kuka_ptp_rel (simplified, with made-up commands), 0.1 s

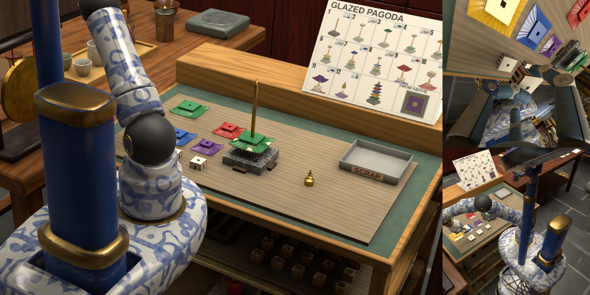R joints -63 45 -22 82 -5 76 136, 415 287 930, 0 -48 -87, 1 -87 48, 41, tips 0 16 116, 32 15 149, -31 15 148. Torso joints 523. Base. Camera -944 -722 1777, 76 42 -50, 50 -87 4

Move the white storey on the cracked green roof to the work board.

PTP_REL {A1 -0.57, A2 2.96, A3 0.72, A4 -2.38, A5 0.87, A6 -0.15, A7 1.41}
GRIP(25.5)
